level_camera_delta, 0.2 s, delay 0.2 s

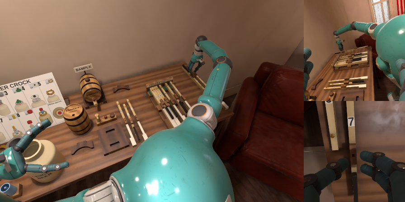R 299 824 1007, -5 100 -2, -91 -6 -42, 17, tips 0 -18 146, 12 17 147, -12 17 146. L -306 500 260, 81 7 58, 52 35 -78, 126, tips 0 75 145, 12 -74 147, -12 -74 147. Base. Camera 893, 0 75 66, 100 0 0

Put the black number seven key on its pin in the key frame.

R502527496500500500499t500501500i500500500m500499500 L500500500 B500500500
